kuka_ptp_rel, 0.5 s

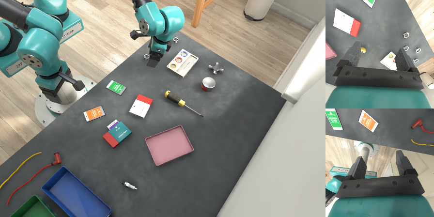R joints -17 30 101 -23 58 7, 605 -168 1043, 0 0 -100, 40 -92 0, 76. L joints -9 47 71 -8 77 51, 700 191 992, -23 -16 -96, -60 80 0, 87. Camera 1104 -303 1708, -26 40 -88, 77 64 7

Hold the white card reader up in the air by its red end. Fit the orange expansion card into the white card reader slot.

R: PTP_REL {A1 -0.27, A2 3.30, A3 0.58, A4 -1.16, A5 -3.71, A6 -9.32}
L: PTP_REL {A1 1.38, A2 3.12, A3 -4.36, A4 9.85, A5 0.01, A6 12.90}
